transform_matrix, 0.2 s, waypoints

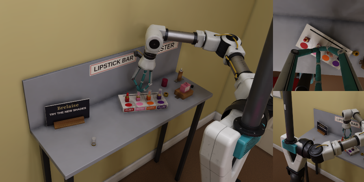R 598 -159 106, 14 1 -99, -44 -89 -7, 0, tips 0 -4 200, 7 3 201, -6 3 200. Base. Camera -153 680 858, 56 -61 -56, -68 -73 11
matrix: 0.886 -0.441 0.139 0.598 -0.447 -0.894 0.010 -0.159 0.120 -0.071 -0.990 0.106; gripper: 0.000; thumb: 0.000 -0.004 0.200; index: 0.007 0.003 0.201; middle: -0.006 0.003 0.200
base: 0.000 0.000 0.000

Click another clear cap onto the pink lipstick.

matrix: 0.885 -0.441 0.147 0.596 -0.447 -0.894 0.011 -0.159 0.127 -0.076 -0.989 0.083; thumb: 0.000 0.001 0.198; index: -0.001 0.000 0.198; middle: -0.001 0.001 0.198
